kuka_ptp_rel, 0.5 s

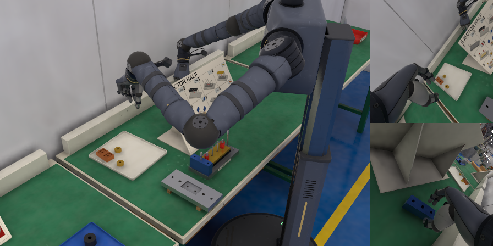R joints 43 46 -61 35 113 -79 -124, 470 -433 59, 0 2 -100, -10 99 2, 43, tips 15 18 124, 24 76 125, 7 76 125, -10 40 66, -21 39 59. L joints 58 50 -53 105 77 -69 -7, 539 169 352, 1 0 -100, -60 80 0, 31, tips 15 -24 125, 24 -70 125, 6 -70 125, -10 -40 66, -21 -39 60. Torso joints 879. Base. Camera 151 1363 1115, 15 -81 -57, -98 -18 0

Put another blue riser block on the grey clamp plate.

R: PTP_REL {A1 0.23, A2 -1.92, A3 0.13, A4 -3.67, A5 -0.30, A6 -0.26, A7 -2.00}
R: GRIP(46.0)
